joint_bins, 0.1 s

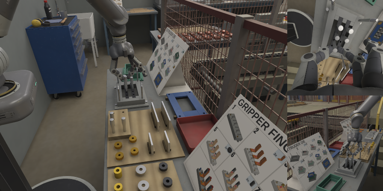R joints 12 29 32 111 -37 49 19, 558 128 996, 5 0 -100, 100 5 5, 10, tips 0 -18 175, 30 94 176, 0 15 177, -30 95 176. Torso joints 817. Base. Camera 340 -745 1427, 29 80 -53, 93 -36 -4

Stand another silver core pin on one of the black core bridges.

129 129 129 128 130 127 127 0 128 128 128 128 128 128 128 128 128 128 128 128 128 128 128 128
